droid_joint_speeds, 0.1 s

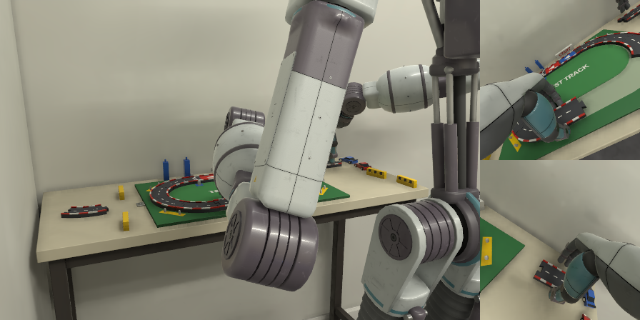R joints 59 46 -77 97 28 -56 62, 702 -188 30, 2 0 -100, 100 5 2, 66, tips 22 15 154, 30 101 155, 6 101 155. L joints -14 22 -3 131 7 -70 21, 422 257 22, 4 0 -100, -100 -5 -3, 49, tips 22 -21 153, 29 -90 155, 6 -90 154. Torso joints 569. Base. Camera -653 627 418, 91 -33 -25, -34 -94 -1

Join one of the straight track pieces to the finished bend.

[-0.04, -0.03, -0.02, -0.09, -0.01, 0.09, -0.05, 0.45, 0.000, 0.000, 0.000, 0.000, 0.000, 0.000, 0.000, 0.000, 0.000, 0.00, 0.00, 0.00, 0.00, 0.00, 0.00, 0.00, 0.59, 0.000, 0.000, 0.000, 0.000, -0.013, -0.002, 0.000, 0.000, 0.000, 0.000, 0.000, 0.000, 0.00]
